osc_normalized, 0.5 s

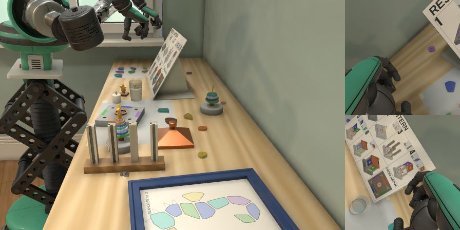R 367 -145 1071, -1 0 -100, 91 42 0, 30, tips 16 16 107, 16 78 108, 6 44 74, -10 40 66, -22 39 59. L 579 431 1036, -1 0 -100, -94 33 1, 25, tips 16 -19 106, 16 -75 108, 6 -44 74, -10 -40 66, -22 -39 60. Base. Camera 134 -1332 1268, 28 87 -40, 95 -31 0

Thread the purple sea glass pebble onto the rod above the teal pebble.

[0.000, 0.000, 0.000, 0.000, 0.000, 0.000, 0.38, 0.000, 0.000, 0.000, 0.000, 0.000, 0.000, 0.000, 0.000, 0.000, 0.000, 0.000, 0.000, 0.000, 0.000, 0.000, 0.000, 0.000, 0.000, 0.000, 0.000, 0.000, 0.47, 0.000, 0.000, 0.000, 0.000, 0.000, 0.000, 0.000, 0.000, 0.000, 0.000, 0.000, 0.000, 0.000, 0.000, 0.000, 0.072, 0.516, -0.374]
